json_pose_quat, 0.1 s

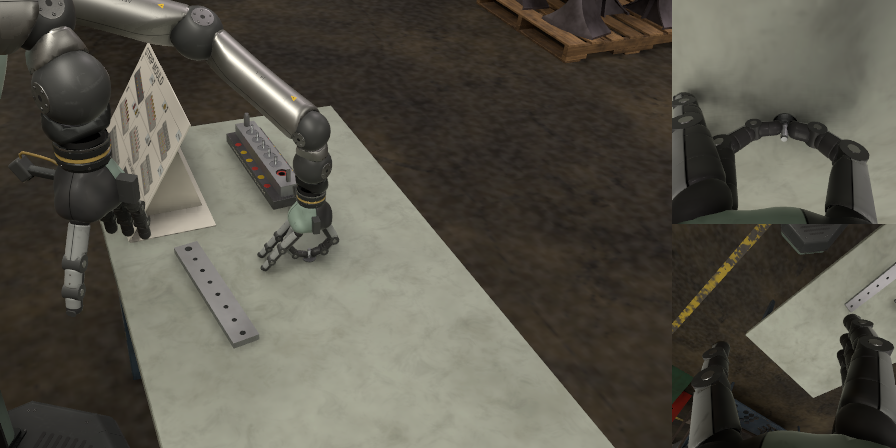R 487 -274 417, 0 0 -100, 0 100 0, 126, tips 0 -75 145, 23 74 147, 0 74 147, -23 74 147. L 634 285 4, 0 0 -100, 89 45 0, 4, tips 0 12 129, 23 -96 135, 0 -9 130, -23 -99 132. Base. Camera 864 -901 1008, -12 79 -60, 98 19 6
{"right": {"position": [0.487, -0.274, 0.417], "rotation": [0.001, 0.000, -1.000, 0.000], "gripper": 0.126, "thumb": [0.000, -0.075, 0.145], "index": [0.023, 0.074, 0.147], "middle": [0.000, 0.074, 0.147], "ring": [-0.023, 0.074, 0.147]}, "left": {"position": [0.634, 0.285, 0.004], "rotation": [0.001, 0.523, 0.852, -0.001], "gripper": 0.004, "thumb": [0.000, 0.012, 0.129], "index": [0.023, -0.096, 0.135], "middle": [0.000, -0.009, 0.130], "ring": [-0.023, -0.099, 0.132]}, "base": [0.000, 0.000, 0.000]}

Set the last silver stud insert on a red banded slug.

{"left": {"gripper": 0.000, "thumb": [0.000, 0.010, 0.127], "index": [0.023, -0.093, 0.137], "middle": [0.000, -0.004, 0.128], "ring": [-0.023, -0.093, 0.138]}}
